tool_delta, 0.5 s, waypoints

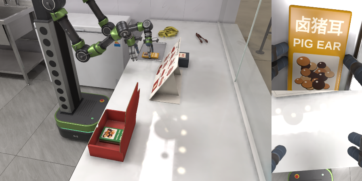R -7 702 1370, 30 95 -7, -21 0 -98, 93, tips 0 -56 145, 12 54 147, -12 54 146. L 113 833 1643, 15 99 -3, -17 0 -98, 80, tips 0 48 145, 12 -49 147, -12 -49 146. Base. Camera 1661, -1 60 80, 100 1 0

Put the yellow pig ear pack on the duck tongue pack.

R470549490500500500501t500499500i500500500m500500500 L465530417499508502485t500483499i500515499m500514499 B500500500
